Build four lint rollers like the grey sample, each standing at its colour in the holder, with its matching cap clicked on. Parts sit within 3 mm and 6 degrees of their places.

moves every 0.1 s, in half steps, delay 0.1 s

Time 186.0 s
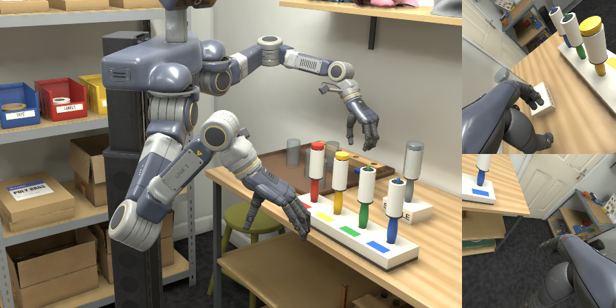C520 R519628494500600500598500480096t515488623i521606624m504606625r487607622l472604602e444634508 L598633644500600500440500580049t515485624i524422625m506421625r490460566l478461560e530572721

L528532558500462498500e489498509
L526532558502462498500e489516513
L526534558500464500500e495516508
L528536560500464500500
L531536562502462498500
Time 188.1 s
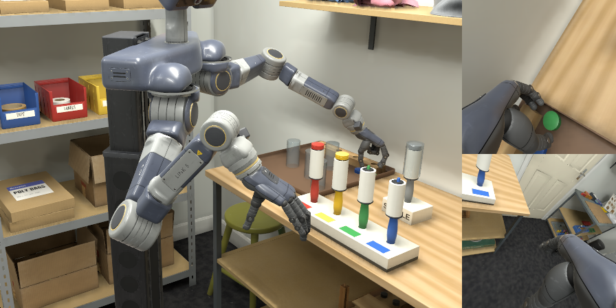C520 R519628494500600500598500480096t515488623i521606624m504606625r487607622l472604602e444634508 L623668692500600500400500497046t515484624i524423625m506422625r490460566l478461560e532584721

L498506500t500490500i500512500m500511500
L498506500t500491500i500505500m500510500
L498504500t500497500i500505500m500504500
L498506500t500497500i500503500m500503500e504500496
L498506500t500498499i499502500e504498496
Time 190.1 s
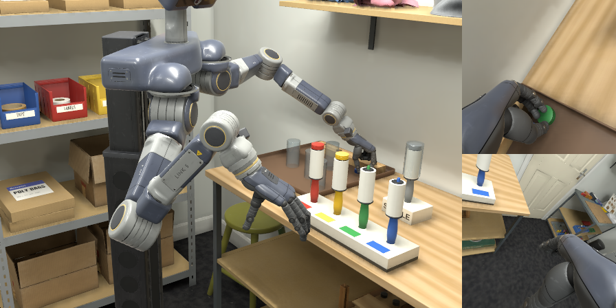C520 R519628494500600500598500480096t515488623i521606624m504606625r487607622l472604602e444634508 L616674692501600499400501497011t515465625i524437626m506440625r490460566l478461559e528584724

L482504503
L490498501i499503499
L494490502
L498488500
hold
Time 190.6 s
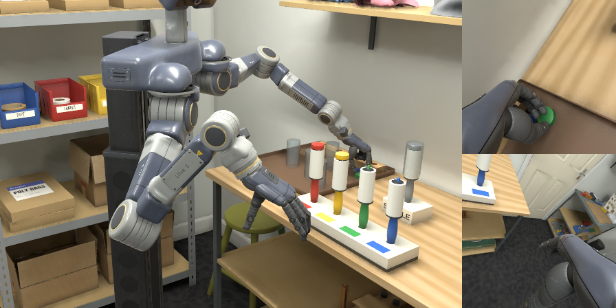C520 R519628494500600500598501480096t515488623i521606624m504606625r487607622l472604602e444634508 L612673692500600500400500497009t515466625i524441625m506440625r490460566l478461559e526583726

Li500499501
hold
L498498500500498500500t500504500i500495501m500496500
L500496500500496500500t500513500i500487500m500488500
L502492500500492500500t500521500i500480500m500480500
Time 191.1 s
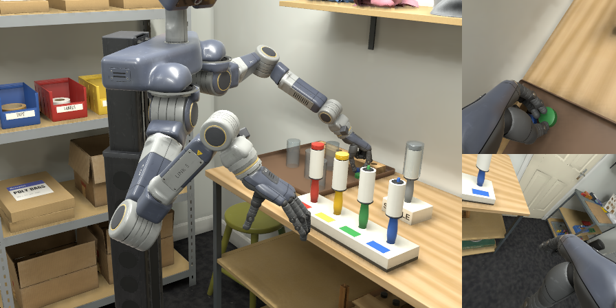C520 R519628494500600500598500480096t515488623i521606624m504606625r487607622l472604602e444634508 L612672692500600500400500496014t515467625i523439626m506438625r490460566l478461559e526583726

L504490500500490500500t500518500i500483500m500482500
L504490498502492500500m500489500
L504492500502492500500
L504492498500492500500
L502492500500494500500
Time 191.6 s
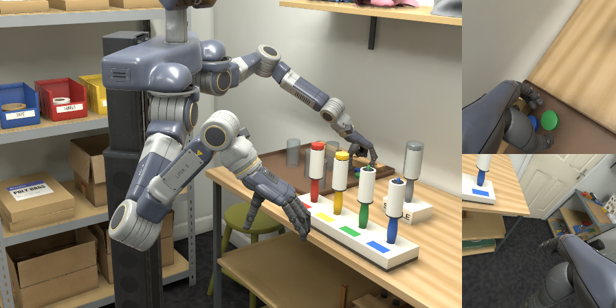C520 R519628494500600500598501480096t515488623i521606624m504606625r487607622l472604602e444634508 L614670692500600500401500488053t515487625i523420626m506419625r490460566l478461559e527582725

L500494500500496500500
L500496500
L500498500500498500500
hold
hold
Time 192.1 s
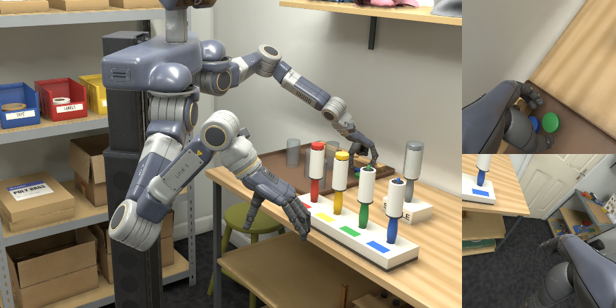C520 R519628494500600500598500480096t515488623i521606624m504606625r487607622l472604602e444634508 L614669692500600500401500485053t515488625i523419626m506419625r490460566l478461559e528582724

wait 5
L498514500t500494500i500505500m500505500e506504496
L498526500e506512496
L498530500t500494500i500505500m500505500e506518496
L498528500t500495500i500506500m500505500
L498518500t500496500i500506500m500505500
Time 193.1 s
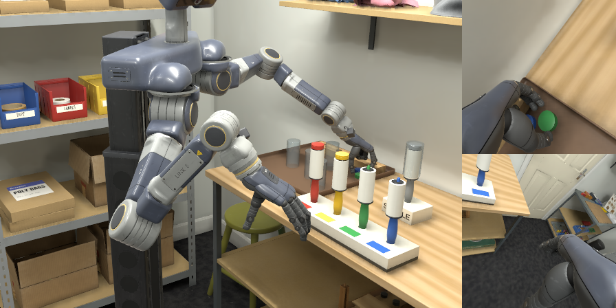C520 R519628494500600500598500480096t515488623i521606624m504606625r487607622l472604602e444634508 L614674692500600500401500485043t515482625i523424626m506423625r490460566l478461559e529584724

L498508500t500496500i500507500m500505500
L498504500t500495500i500507500m500505500
Lt500500499i500502500m500505500
Li500501499m500505500
Lt501493498i500506498m500502499
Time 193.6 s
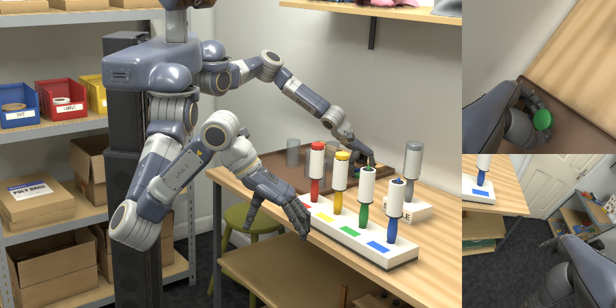C520 R519628494500600500598500480096t515488623i521606624m504606625r487607622l472604602e444634507 L614677692500600500401500485033t515479625i524431626m506430626r490460566l478461559e529586723

Lt501480496i499511497m500505497r500499498l501500498
Lt502475495i499512498m500507497r500500497
L498496500i498512497m500508497l501499497
L498478500i498513497m500509497r500500497
L498458496t503478494m500510497r500500497l501500498
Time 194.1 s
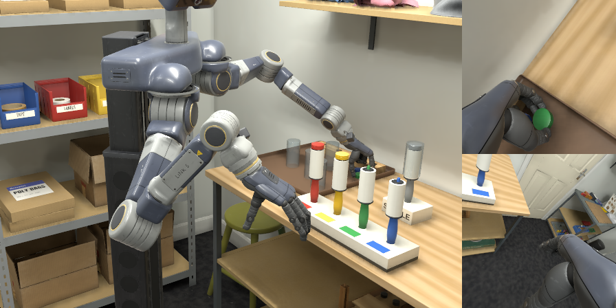C520 R519628494500600500598500480096t515488623i521606624m504606625r487607622l472604602e444634507 L614677692500600500401500485030t515477624i524432626m506431625r490460563l479461557e529586723

L492440474t503477493i498514496l500500498e498462500
L486430449500504500500r500500497l500500498e505452492
L481436427500506500500l500500498e511456485
L478448413500506500500t503474492i498515496m499511496r500499497l500499498e519470479
L479452409500506500500t504471491i498516495m499512495l500499498e522472474
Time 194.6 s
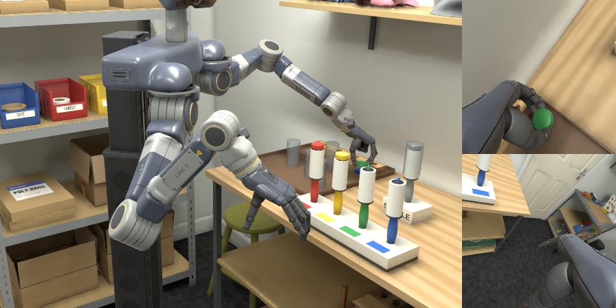C520 R519628494500600500598500480096t515488623i521606624m504606625r487607622l472604602e444634508 L612662682500600500401500487030t515477624i524432626m507432625r490460560l479460554e529576722

L479454409500506500500r500499498l500499498e524470470
L477454409500506500500e524492474
L477452409500508500500i497516495r500499499l500499499e524506476
L476452412500508500500e528492466
L478454411500508502500e529482460
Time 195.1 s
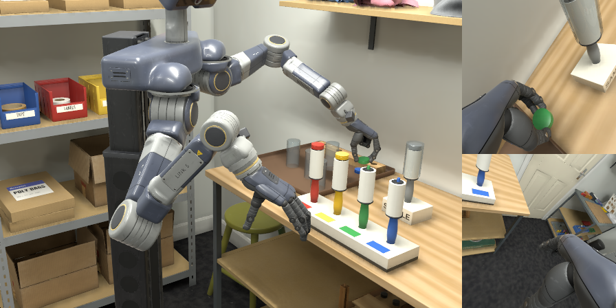C520 R519628494500600500598501480096t515488623i521606624m504606625r487607622l472604602e444634508 L606649656500600500400500493029t515477624i525433626m506432624r490459557l478459552e535572716

L477452409498508502500m500511496r499499499e529480456
L477452409498508500500e530480448
L477452409500508500500e530478442
L478452411500508500500e528480440
L478452411500508500500e526482438
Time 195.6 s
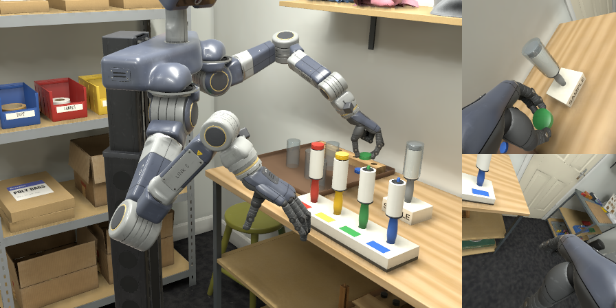C520 R519628494500600500598501480096t515488623i521606624m504606625r487607622l472604602e444634508 L600636631500600500400500501029t515477624i524433626m506432624r490458556l478458551e543566702

L478452411500508500500e523482434
L478454411500508500500e521486432
L478452411498508500500e517486431
L478452411498506500500e513484427
L478452411500506500500e513492423
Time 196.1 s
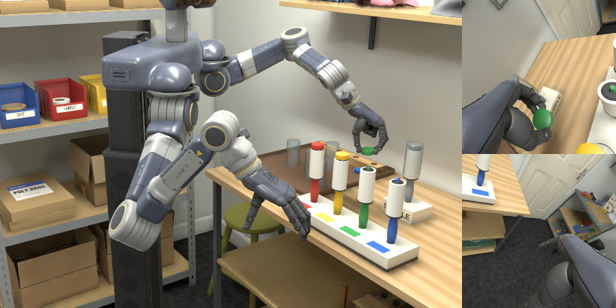C520 R519628494500600500598501480096t515488623i521606624m504606625r487607622l472604602e444634508 L595623606500600500400500508029t515477624i524433626m506432624r490458556l478458551e549561684

L478454413500506500500e515510425
L480458417500506500500e511514427
L483472431500506498500e503506434
L484488447e498500450
L490504469
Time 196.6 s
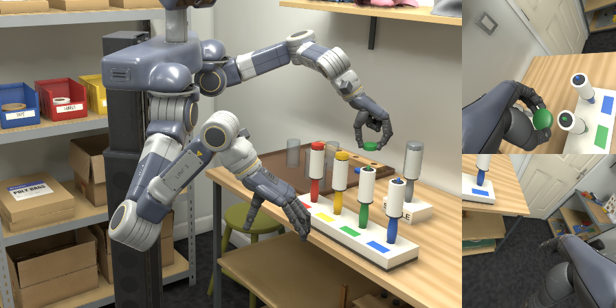C520 R519628494500600501598501480096t515488623i521606624m504606625r487607622l472604602e444634508 L589612582500600501401500514029t515477624i524433626m506432624r490458556l478458551e552561664

L495516490498500500500
L498514502
hold
L498498502
hold
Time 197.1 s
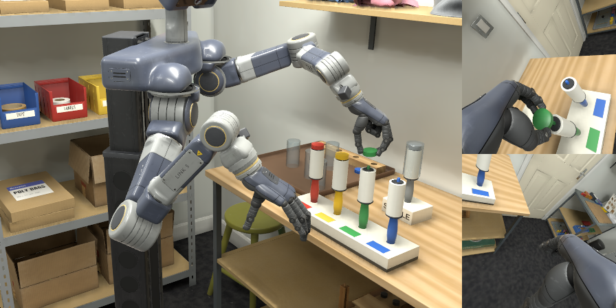C520 R519628494500600500598501480096t515488623i521606624m504606625r487607622l472604602e444634508 L588614578500600500401500514029t515477624i524433626m506432624r490458556l478458551e552562660

hold
hold
hold
L500498506
hold
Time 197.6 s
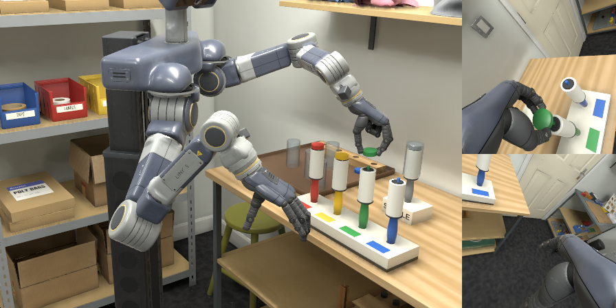C520 R519628494500600501598501480096t515488623i521606624m504606625r487607622l472604602e444634508 L588614577500600500401500514029t515477624i524433626m506432624r490458556l478458551e552562660

hold
hold
L498512502t506463485i497520493m500514495
L498526504t506461484i497521493m500515495
L498532504
L498530504i497522492m499516494
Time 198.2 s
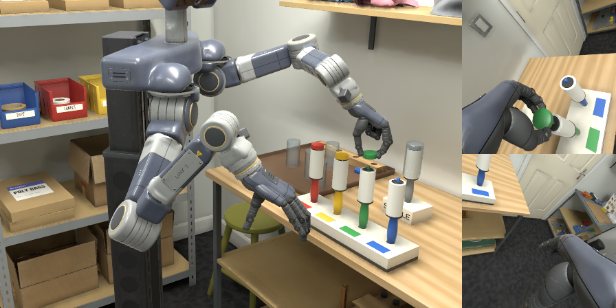C520 R519628494500600501598500480096t515488623i521606624m504606625r487607622l472604602e444634508 L588617578500600500401500514029t515476624i524433626m507432624r490458556l478458551e553564661

L498524502
L498518502
L498518502e502506494
L498520502e502506496
L498518502e502508498
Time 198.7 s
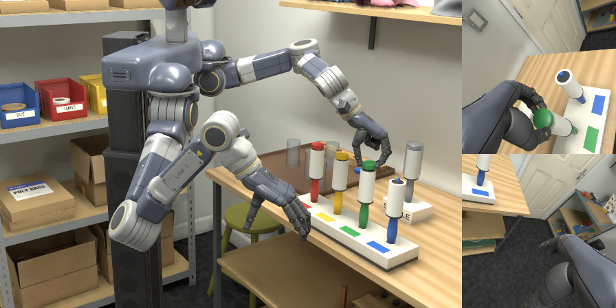C520 R519628494500600501598500480096t515488623i521606624m504606625r487607622l472604602e444634508 L588624578500600500401500514028t515476624i525433626m506432625r490458556l478458551e553567661

L496520504e502510498
L498518504
hold
L498514504
L498510504
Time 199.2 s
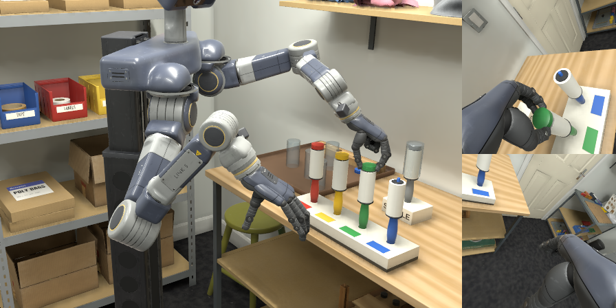C520 R519628494500600501598500480096t515488623i521606624m504606625r487607622l472604602e444634508 L588625577501600499401501514027t515475624i525433625m506433625r490458556l478458551e554567661

L498508506
hold
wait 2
Lt503480494i497512497m500508497
L498506504t501500500i500501500m500501500
Lt500501500i500498500m500499500
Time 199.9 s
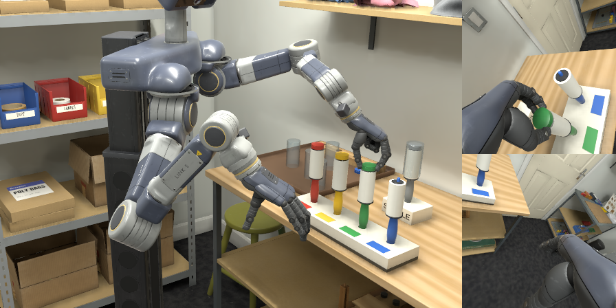C520 R519628494500600500598500480096t515488623i521606624m504606625r487607622l472604602e444634508 L588625578500600499401500514028t515476624i525433625m506432625r490458556l478458551e554567661

Lt500502500i501497500m500497500
L496502504t500502500i500496500m500496500
L496496504t500507500i500493500m500491501r500501502l500501501
L498482504t500511500i499489500m500484501r501503503l500500503
L501464508t500508500i499491500m500487501r500502506l500501503
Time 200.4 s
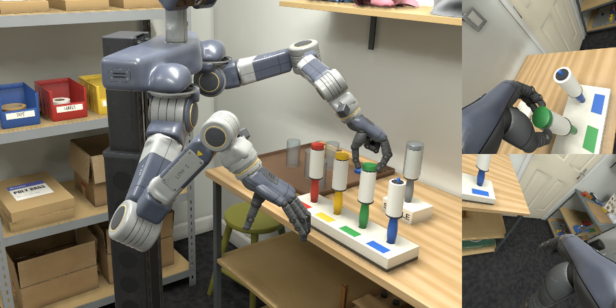C520 R519628494500600501598501480096t515488623i521606624m504606625r487607622l472604602e444634508 L588625578500600500401500514041t515482624i526426626m506426625r490458557l478459552e554567661

L504452532500504500500i499495500m500495500r500501504l501502506e494474530
L510452559500508500500i499498500m500501500r500500503e492472561
L516474585500512500500r500500502l500500503e492488585
L519502597500514500500r500500502l500500502e491506597
L521522601500514500500t500499500m500501500r500500502e487516597
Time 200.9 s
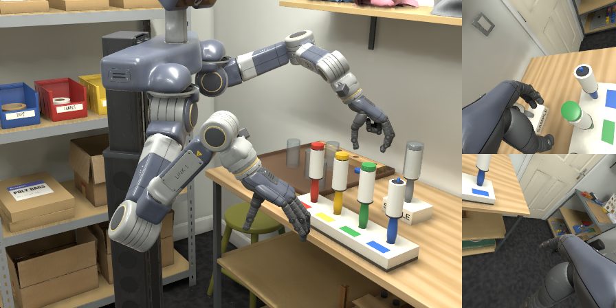C520 R519628494500600501598500480096t515488623i521606624m504606625r487607622l472604602e444634508 L592616592500600500402500521055t515488624i524419626m506418625r490460563l478460558e552562673

L521528599500516500500r500500502e479522600
L519532597500518500500r500500502e475528592
L517536595500518500500e470534586
L519540595500518500500e466536581
L519542595500518500500e461538575
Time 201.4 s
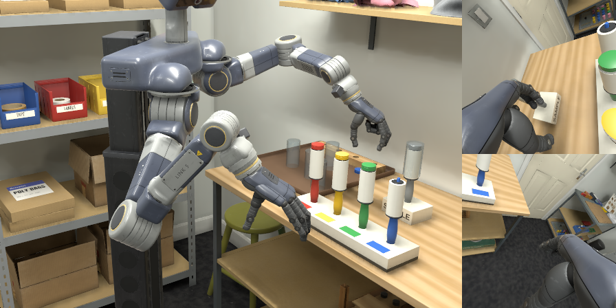C520 R519628494500600501598500480096t515488623i521606624m504606625r487607622l472604602e444634508 L597625619500600500407500537054t515488624i524419626m506419625r490460565l478461559e545569700

L519542593500518500500e459540569
L519542593500518500500e458544561
L519540593500518500500e458544553
L519540593500520500500e459548545
L519540595500520500500e461548539
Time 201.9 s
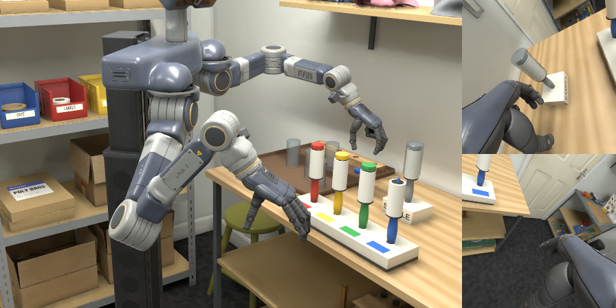C520 R519628494500600501598500480096t515488623i521606624m504606625r487607622l472604602e444634508 L604638647500600500416500554054t515488624i524419626m506419625r490460566l478461559e531583721

L519542595500518500500e466548529
L519542593500518500500e471550520
L519540591500520500500e475548514
L519540593500520500500e480546507
L519540593502518498500e490542501
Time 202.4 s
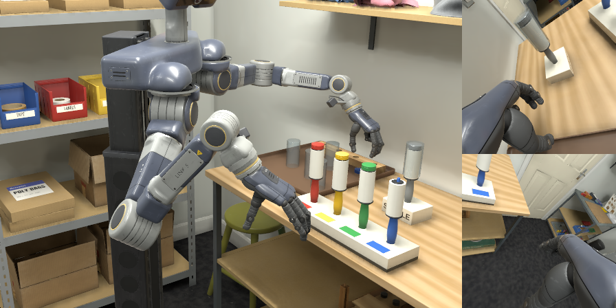C520 R519628494500600500598500480096t515488623i521606624m504606625r487607622l472604602e444634508 L609648670500600499426500567054t515488624i524419626m506419625r490460566l478461559e524593727

L519542593502516498500e500538494
L519542591500516500500e507532487
L518540589500516500500e517522483
L518538585502514500500
L513540567502510500500
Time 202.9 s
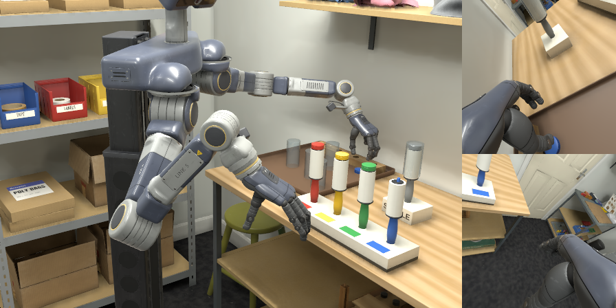C520 R519628494500600500598500480096t515488623i521606624m504606625r487607622l472604602e444634508 L615661698500600499438500578054t515488624i524419626m506419625r490460566l478461559e525604724

L507540546502506498500
L504534524502504498500
L501524510
L498514502
hold
